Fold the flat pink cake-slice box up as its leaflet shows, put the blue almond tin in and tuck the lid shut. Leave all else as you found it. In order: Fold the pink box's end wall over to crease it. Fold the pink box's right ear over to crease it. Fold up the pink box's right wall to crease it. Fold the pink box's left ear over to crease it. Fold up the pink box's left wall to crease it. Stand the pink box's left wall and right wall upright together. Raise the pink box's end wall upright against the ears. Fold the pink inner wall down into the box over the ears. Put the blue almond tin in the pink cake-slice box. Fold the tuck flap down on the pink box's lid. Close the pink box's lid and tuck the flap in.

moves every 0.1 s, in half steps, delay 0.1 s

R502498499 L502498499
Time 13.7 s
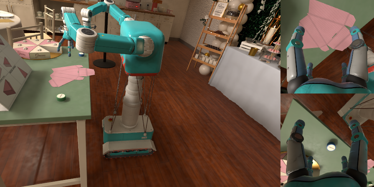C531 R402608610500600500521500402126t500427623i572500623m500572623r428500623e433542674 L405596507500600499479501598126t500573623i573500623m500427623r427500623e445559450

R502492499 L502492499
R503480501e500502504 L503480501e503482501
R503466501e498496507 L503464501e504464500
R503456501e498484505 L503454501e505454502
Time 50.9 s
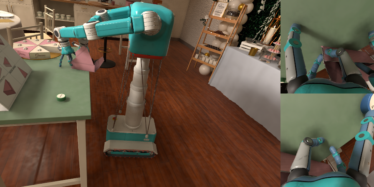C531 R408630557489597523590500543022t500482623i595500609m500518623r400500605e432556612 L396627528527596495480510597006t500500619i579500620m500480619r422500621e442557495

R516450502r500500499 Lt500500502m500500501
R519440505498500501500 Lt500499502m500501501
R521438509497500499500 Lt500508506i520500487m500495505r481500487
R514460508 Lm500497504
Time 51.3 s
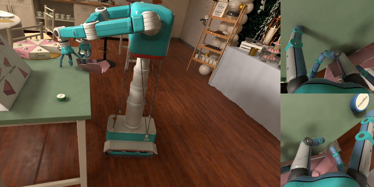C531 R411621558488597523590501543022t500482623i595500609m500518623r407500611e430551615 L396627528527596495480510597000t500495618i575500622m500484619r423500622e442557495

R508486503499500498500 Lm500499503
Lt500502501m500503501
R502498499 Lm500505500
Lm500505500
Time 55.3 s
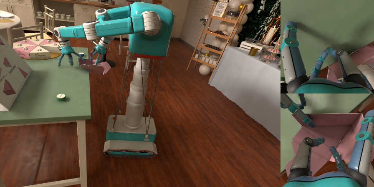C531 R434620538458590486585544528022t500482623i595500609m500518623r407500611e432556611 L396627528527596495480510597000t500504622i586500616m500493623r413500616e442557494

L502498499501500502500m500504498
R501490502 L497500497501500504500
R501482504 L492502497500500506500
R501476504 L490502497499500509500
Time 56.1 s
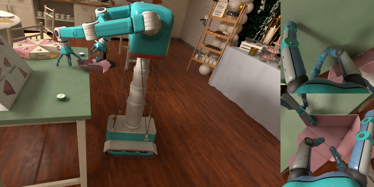C531 R434615539458590486585544528022t500482623i595500609m500518623r407500611e431553613 L393628527519598495479509597000t500504622i586500616m500493623r413500616e442557491

R501476504e495482504 L495496498499502524500
R501476504e495482504 L503492497498502529500
R501474504e496482501 L512488498499502530500r500500501
R501476504 L517488500500502532500
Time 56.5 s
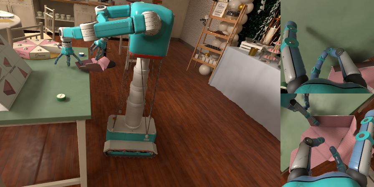C531 R433610540458590486585544528022t500482623i595500609m500518623r407500611e430549613 L391628526500600494479506598000t500504622i586500616m500493623r413500615e442556481

R501480502 L517486500500500532500
R501486502 L518486497499500530500r498500498
L518488495498502529500
L514492497499502524500r497500498
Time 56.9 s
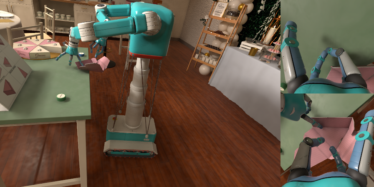C531 R433606540458590486585544528022t500482623i595500609m500518623r407500611e430547614 L394626526477597493478502598000t500504622i586500616m500493623r412500616e442554471

L507494495500500517500
L496498495499500509500
L484504493500500504500
L481506495
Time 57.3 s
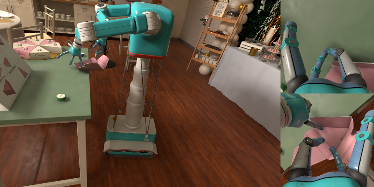C531 R433606540458590487585544528022t500482623i595500609m500518623r407500611e430547614 L395625525464593492479500598000t500504622i586500616m500493623r410500614e443553467

L483506496
L488508496
L493510498
L497508499
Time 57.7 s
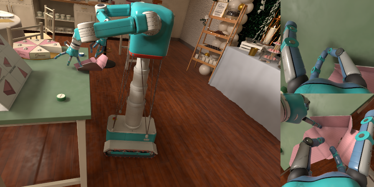C531 R433606540458590487585544528022t500482623i595500609m500518623r407500611e430547614 L391626524464593493479500598000t500504622i586500616m500493623r406500610e443554468

Lt500498499
L499506498
hold
R499498503501500497500 Lt500499499m500503498r503500502
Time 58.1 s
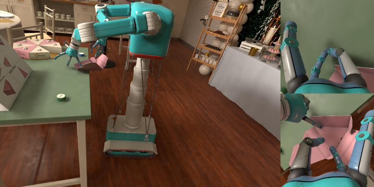C531 R433606540458590487585544528022t500482623i595500609m500518623r407500611e430547614 L391627524465593493479500598000t500504622i586500616m500493623r404500609e443554468

R485494512503496492500 L491506499498506505500t500515505i503500498m500487505r502500501
R469490525506492487500 L482504498498512505500t500545507i506500496m500455507r499500500
R457488534506492483500 L473504497498514505500t500561502i507500495m500436501r499500500
R455488534507490480500 L471504496500516504500t500551495i507500495m500447495r499500500
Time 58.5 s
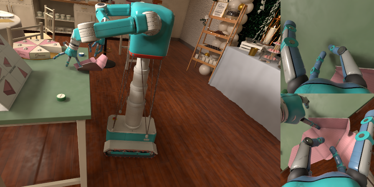C531 R430605543463592488587539531022t500482623i595500609m500518623r407500611e429545618 L389627524465593494483500599030t500522628i589500614m500479628r402500607e443554468

R455492534507490480500 L473502497500518504500t500530493i505500496r502500502
R454496537510490481500 L473500496498518505500r504500504
R455502539510490481500 L471500498499520503500i501500499m500496498r505500505
R454506537510490481500 L471500498499520503500t500500499i502500498r506500506
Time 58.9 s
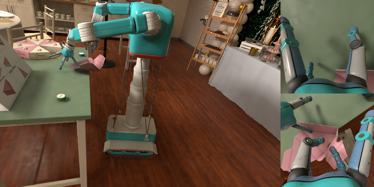C531 R420604550478597491589524539022t500482623i595500609m500518623r407500611e428543627 L383628524463593498495500600126t500574623i595500610m500428624r398500602e443554470

R456510536509490479500 L471500498500520504500t500499500i503500497r507500507
R456508536507490480500 L473502497500520504500t500498500m500501500r508500508
R459508533508492482500 L475502497499518503500t500499500r509500508
R466506528507492484500 L478500498500516504500i502500498r511500510
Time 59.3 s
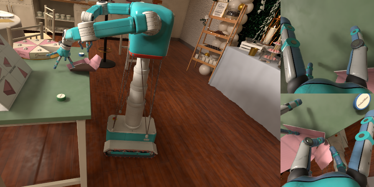C531 R411606558493600497588508547022t500482623i595500609m500518623r407500611e429543631 L377628524464593504509500600126t500573623i594500610m500427623r398500602e442554471

R481502516 L485500499500510504500r513500511
R494498507501498497500 L493502498r511500509
L497502499500502504500r511500509
Lr511500509
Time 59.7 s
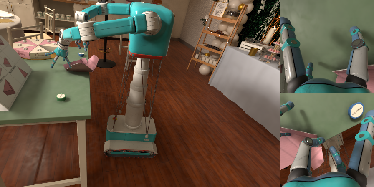C531 R406607562500600500586500550022t500482623i595500609m500518623r407500611e429543631 L374627523465593506516500599126t500573623i594500610m500428623r401500606e442554473

Lr511500509
hold
R499498498 Lr512500510
R499500498
hold
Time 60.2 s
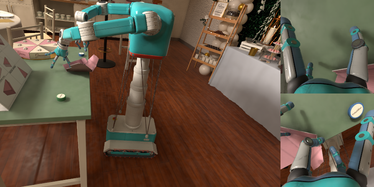C531 R406607562500600500586500550022t500482623i595500609m500518623r407500611e429543631 L375627523465593506517500599126t500573623i594500610m500428623r402500606e442554473

Lr513500511
Lr514500511
hold
L497498499r514500511
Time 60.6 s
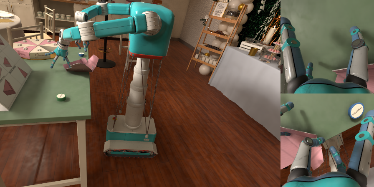C531 R406608562500600500586500550022t500482623i595500609m500518623r407500611e429543630 L375627523465593506517500599126t500573623i594500610m500428623r402500607e442554473

L497486499
L500476496501496502500r512500509
L507468491503490497500r510500507
R495500491503498503500 L518466485504478488500r496500497
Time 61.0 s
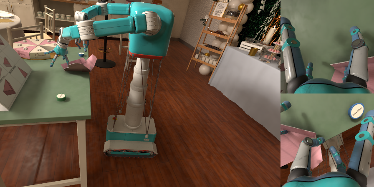C531 R406608562500600500586500550022t500482623i595500609m500518623r407500611e429543630 L374624523465594505514500599126t500573623i594500610m500428623r414500617e442552472

R481510477508492505500 L527468475504464477500r490500492
R472520466512486508500 L531472469504456471500i503500497r489500491
R466526462514482509500 L532476466505454468500
R467526455515480511500 L535480467505454468500r496500497
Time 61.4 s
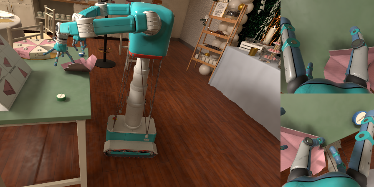C531 R401611557496600506583500556022t500482623i595500609m500518623r407500611e428544623 L380618517481598501487497599126t500573623i594500610m500428623r407500611e442549469

R475526447516478513500 L534488465505454468500i502500498
R484528446514476514500 L534494465503454469500
R488530451513478512500 L531494469504458471500
R494534464510484509500 L524492478503468480500
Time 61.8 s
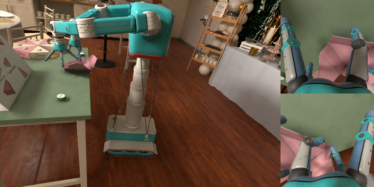C531 R395618546485598516572500569022t500482623i595500609m500518623r407500611e432546604 L388616510504600502454500589126t500573623i594500611m500428623r403500608e442548466

R501538480504492505500 Li502500498
R502538495 L506498498
R503532501 L503498501499500498500
R503526501 Li502500498
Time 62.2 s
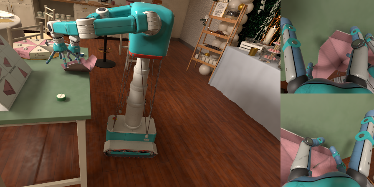C531 R395626543482597518568500573022t500482623i595500609m500518623r407500611e436551595 L390616508510599504445502583126t500573623i593500611m500428623r404500609e443548465

R501518502501500502500
R497514503501500504500
R496512506501500504500r498500498 Li502500498
R495516508503500503500r498500498
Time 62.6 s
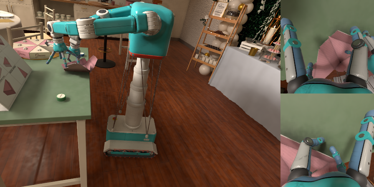C531 R394630543480596518568500573022t500482623i595500609m500518623r404500609e437554594 L390616508511599504445503583126t500573623i592500612m500428623r404500609e443548465

R495520508504500505500r498500499 Li502500498
R496518506r499500500
R501514504506500504500
R504512500 L500498500
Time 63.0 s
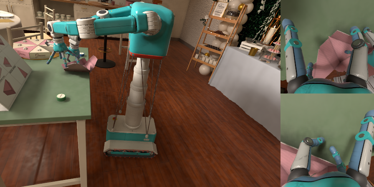C531 R392631545480597517568501574022t500482623i595500609m500518623r396500601e437555594 L390616508510599503445503583126t500573623i590500614m500428623r404500609e443548465

R506510498r506500506
Rr507500507
Rr508500508
Rr509500509 L494508500500506500500t500495500i506500495m500504500
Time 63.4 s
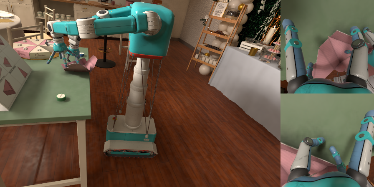C531 R392631544481597517568500574022t500482623i595500609m500518623r398500602e437555594 L390616508511599504445503583126t500573623i590500614m500428623r404500609e443548465

Rr510500509 L482528503501514502500
Rr510500509 L480540503501516502500t500495500m500504500
Rr510500509 L491540504t500496500m500504499
Rr511500509 L499534503t500496500
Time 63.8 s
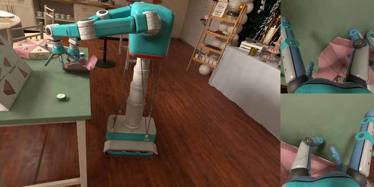C531 R393631544482597516567501574022t500482623i595500609m500518623r399500604e437555594 L387622509510599503452502588121t500567623i595500609m500433624r404500609e442551470

Rr511500509 L503526501502500499500m500504500
Rr511500509 L502520499501500497500t500497500m500505500
Rr511500509 L503518501501500497500m500505500
Rr511500508 L503512503501500497500t500497500m500505500
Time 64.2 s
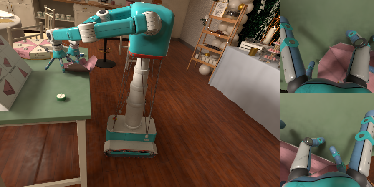C531 R393631544482597516567501574022t500482623i595500609m500518623r400500605e437555594 L388628509511599504452502588110t500562623i596500609m500438623r404500609e442555473

Rr510500508 L503506503499500498500t500497500m500505500
L504500505499500496500t500497500m500505500
Rr512500508 L504500505t500497500m500505500
Rr512500508 L503498503501500497500t500497500m500505500
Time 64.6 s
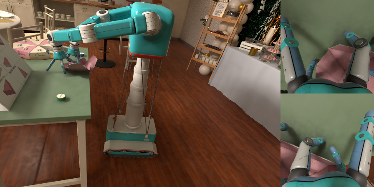C531 R393631544482597516567501574022t500482623i595500609m500518623r400500605e437555594 L389630510514599503453504588101t500559623i596500609m500444623r404500609e442556475

Rr512500508 L503500501499500498500t500497500m500505500
Rr510500507 L501498502499500496500t500497500m500505500
Lt500496500m500505500
Rr510500507 L501498502t500496500m500505500
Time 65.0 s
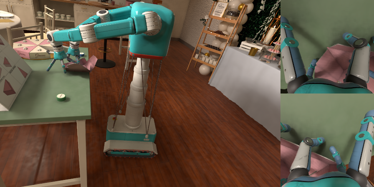C531 R393631543482597515567501574022t500482623i595500609m500518623r403500607e437555594 L389630510516599503453505588091t500555623i596500609m500450623r404500609e442557477

L501500502499500498500t500496500m500505500
Rr510500508 Lt500497500m500505500
Rr511500508 L498498501499500498500t500497500m500505500
Rr511500509 L500498500t500497500m500505500
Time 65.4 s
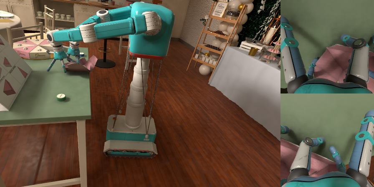C531 R393631544482597515567501574022t500482623i595500609m500518623r402500606e437555594 L389630511517599503453506588081t500550623i596500609m500455623r404500609e442557478

Rr513500510 L500498500499500498500t500496500m500505500
Rr514500511 L500498500t500496500m500501500
L501498502497500499500t500496500m500499500
Rr515500512 Lt500495500
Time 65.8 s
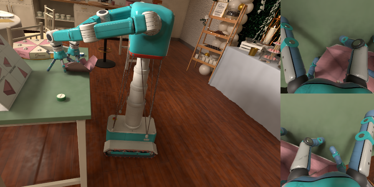C531 R393631544482597516567501574022t500482623i595500609m500518623r401500605e437555594 L389630511518598502453506588073t500546623i596500609m500459623r404500609e442557479

L500498500t500495500
Rr516500513 L500498500499500498500t500495500
Rr517500514 Lt500495500
Rr518500514 L502498499499500498500t500495500
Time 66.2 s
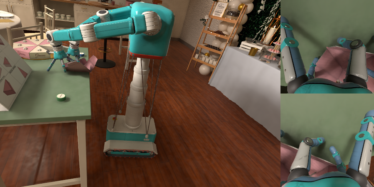C531 R393631544482597516567501574022t500482623i595500609m500518623r400500604e437555594 L389630511519598501453508588069t500540623i596500609m500458623r404500609e442557480

Rr520500516 Lt500495500
Rr521500516 Lt500495500
Rr522500517 Lt500494500
L500498500497498499500t500494500
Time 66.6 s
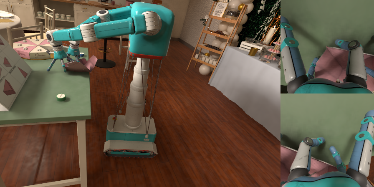C531 R393631544482597516567501574022t500482623i595500609m500518623r400500605e437555594 L390630511519598501453508588063t500534623i596500609m500458623r404500609e442557481

Rr524500517 Lt500494500
Rr524500517 L500498500499500498500t500494500
Rr524500517 Lt500494500
Rr524500516 L501496502501500497500t500496499m500506500
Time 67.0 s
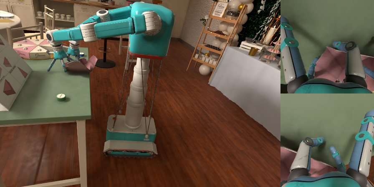C531 R393631544482597516567501574022t500482623i595500609m500518623r401500606e437555594 L390629511520598500452510587056t500527624i596500609m500458623r404500609e442557482

Rr525500516 L503494503501500497500t500489495i498500502m500519496r502500502
L508488505504500494500t500482490i496500504m500531490r505500504
Rr525500516 L514482508505498492500t500481489i493500505m500528489r507500505
R498512507511502511500 L512484508505498492500t500484492i494500505m500518494r505500504
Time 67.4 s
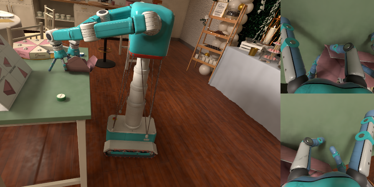C531 R393631543482597515567501574022t500482623i595500609m500518623r402500606e437555594 L391628512524597502453510587023t500515618i593500611m500479618r407500612e442556482

R498508507514502514500 L507490506t500486495i495500504m500511497r505500504
R500504506517502517500 Lt500487496i494500504m500508498r506500504
R500502506520502518500r525500517 Lt500487495i496500503m500509497
R500500506521502520500 Lt500486493i497500502m500513494r505500503
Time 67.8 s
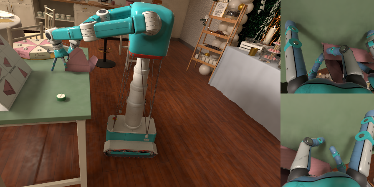C531 R393630543479596519567501574022t500482623i595500609m500518623r402500606e437554594 L392627513526596504452509587007t500506618i586500617m500486618r414500617e442556482

R500500504519504521500r526500517 L506500500t500485492i497500502m500516493r506500503
R500500504518502519500r527500518 Lt500484491i499500501m500518491r506500503
R500502504518502519500 L506502500t500484490i499500501r505500503
R498504507r528500518 Lt500484489m500519489r505500502
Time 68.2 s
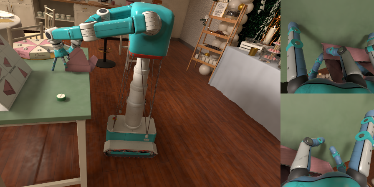C531 R394627543472593525567500574022t500482623i595500609m500518623r402500606e438553591 L392626513526597504452509587006t500504620i584500618m500485619r421500620e442556481

R498508507511504513500r529500518 Li501500500
Rr528500518
Rr529500518
hold
Lt500503504m500506500r504500501
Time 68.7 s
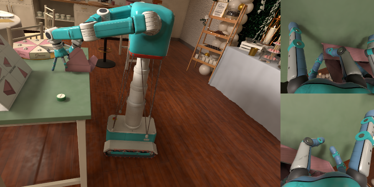C531 R394627542470592526567501574022t500482623i595500609m500518623r403500608e438552590 L392626513526597504452509587005t500504620i583500619m500485620r425500622e442556482

Lt500501503r513500505
Rr529500518 Lt500499503m500506501r513500504
Lt500500502r514500504
R494514511 Lt500499501m500506500r514500503
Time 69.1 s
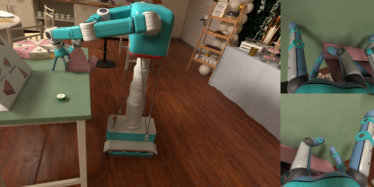C531 R394627542470592526567501574022t500482623i595500609m500518623r403500608e438552590 L392626513526597504452509587009t500508625i583500619m500485622r436500626e441555481

Rr528500517 Lt500497499m500506500r514500502
Lt500495496r514500501
Lt500497495m500506500r514500501
Lt500499496m500506500r514500500
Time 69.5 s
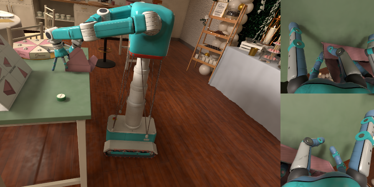C531 R394627542470592526567501574022t500482623i595500609m500518623r403500608e438552590 L392626513526597504452509587010t500508625i583500619m500485625r453500628e442556481

hold
hold
Rr527500516 Lt500494500r513500498
Lt500492499r513500498
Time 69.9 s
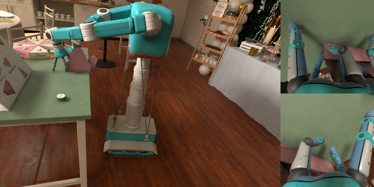C531 R394627542470592526567501574022t500482623i595500609m500518623r403500608e438552590 L392626512526596504452509587010t500510623i583500619m500486626r465500628e442556481

Rr528500516 Lt500491499r513500497
Lt500490498r511500497
R497510508 Lt500489496r508500497
R500504504r529500517 Lt500489493
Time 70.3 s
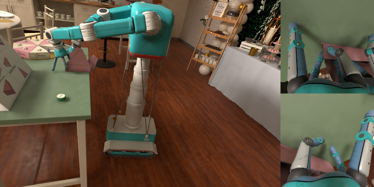C531 R394627542470592526567501574022t500482623i595500609m500518623r403500608e438552590 L392626513526597504452509587009t500507625i583500619m500484627r480500625e442556481

R501498502r529500517
R502492499r527500516
R506486500
R508478499r520500510
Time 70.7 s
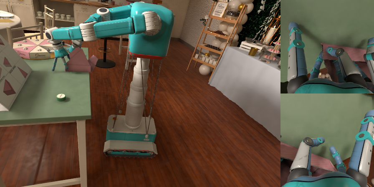C531 R395625541469591528568501574022t500482623i595500609m500518623r418500619e438551589 L392626513526596504452509587009t500505623i583500619m500483628r483500623e442556482

R508468499503502503500r514500505
R508460503499502498500r487500494 Lt500503500
R508464514492504490500r479500489 Lt500505500r501500500
R508470525483508483500r479500489 Lt500506500r502500499
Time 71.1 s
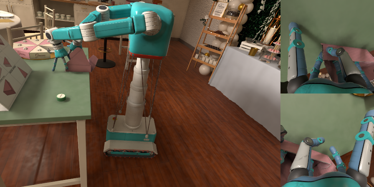C531 R397618542469591529569500573022t500482623i595500609m500518623r425500623e437547591 L392627513526596504452509587010t500507623i583500619m500484627r483500623e442556481

R510468531477510479500r487500491 Lt500503499r501500500
R510462532475510475500r491500493 Lt500499499
R518458530476510477500r493500494 Lt500494499m500505498
R529460525478512481500
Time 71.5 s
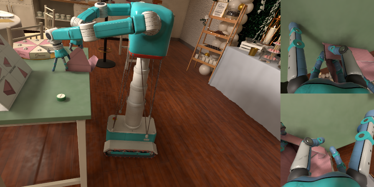C531 R399612548486598514574500568022t500482623i595500609m500518623r408500612e431543605 L392627513526596504452509587011t500512623i583500619m500487626r484500623e442556481

R551470517482510486500
R578486506486508492500
R599498500490506497500
R604502498494504500500
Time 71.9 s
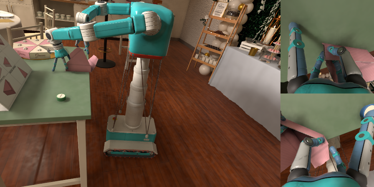C531 R412607551495600503578502562022t500482623i595500609m500518623r404500609e428542619 L392627513526596504452509587009t500509624i583500619m500487626r484500623e442556481

R604504498496504500500
R606504497495506498500
R595510497494504500500
R573520495493502505500
